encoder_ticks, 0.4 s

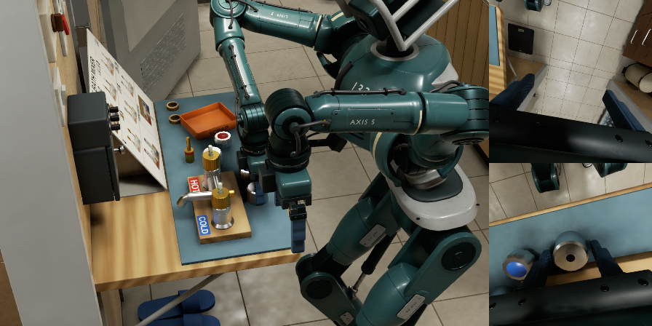R joints 105 24 -121 124 88 -62 97, 324 -75 37, 0 0 -100, 1 100 0, 63. L joints -2 135 7 81 134 -99 -1, 372 466 395, 0 0 -100, 0 100 0, 110. Torso joints 347. Base. Camera 601 1456 1263, -13 -80 -59, -98 19 -4
3242,2322,669,3456,3045,1345,3151,63,2025,3582,2131,2974,3576,920,2036,110,347,0,0,2048

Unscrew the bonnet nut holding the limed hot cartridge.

3324,2361,727,3471,3160,1292,3186,61,2026,3581,2130,2977,3575,922,2037,110,348,0,0,2048
